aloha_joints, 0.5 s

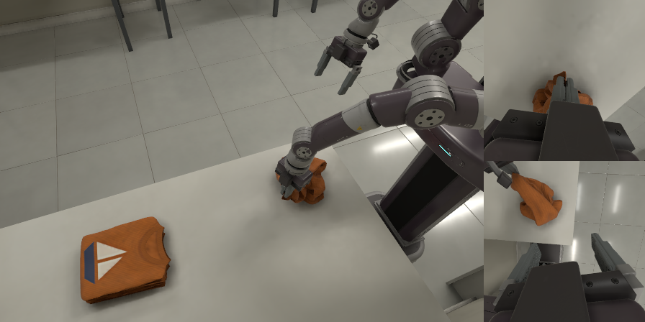R joints 22 -14 25 132 33 22 -66, 338 -251 1105, 34 9 -94, 25 -97 0, 94. L joints -26 66 7 61 -7 41 56, 556 -37 901, 11 4 -99, 41 -91 1, 5. Torso joints 787. Base. Camera 847 363 1732, -19 -55 -82, -94 33 0
[-0.460, 1.146, 0.131, 1.067, -0.125, 0.714, 0.978, 0.05, 0.381, -0.238, 0.440, 2.309, 0.575, 0.392, -1.144, 1.00, 0.787, 0.000, 0.000, 0.000]

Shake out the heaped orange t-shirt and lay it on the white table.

[-0.491, 0.782, 0.193, 1.357, -0.285, 0.644, 0.990, 0.00, 0.380, -0.238, 0.440, 2.308, 0.574, 0.391, -1.143, 1.00, 0.787, 0.000, 0.000, 0.000]
